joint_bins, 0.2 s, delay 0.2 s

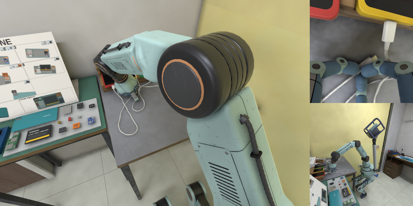R joints -18 21 81 -29 59 142, 592 90 4, 24 -29 -93, -37 -91 18, 7, tips 0 -13 132, 7 4 130, -11 7 133. Torso joints 23. Base. Head -22 47. Camera 95 179 467, 63 -26 -73, -38 -92 0

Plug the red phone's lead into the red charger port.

128 128 129 128 128 128 0 128 132 126 125 126 125 132 125 124 128 128 128 128 128 128
